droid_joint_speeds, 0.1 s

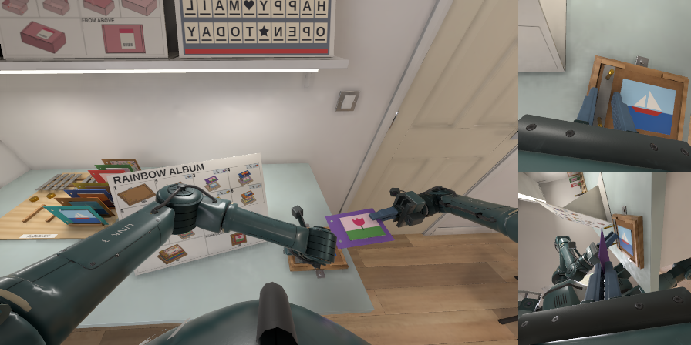R joints 73 49 -115 41 -1 102 -37, 460 -322 118, -21 95 -22, 3 -22 -97, 4. L joints 68 -4 -103 90 -140 89 108, 408 -93 33, 49 7 -87, 11 -99 -1, 24. Torso joints 438. Base. Head 4 39. Camera 115 6 557, 78 5 -63, 7 -100 0

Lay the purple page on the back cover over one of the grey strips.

[0.00, 0.00, 0.00, 0.00, 0.00, 0.00, 0.00, 1.00, 0.04, 0.01, 0.04, 0.05, 0.04, 0.04, -0.01, 0.70, 0.001, 0.000, 0.000, 0.00, 0.00, 0.00]
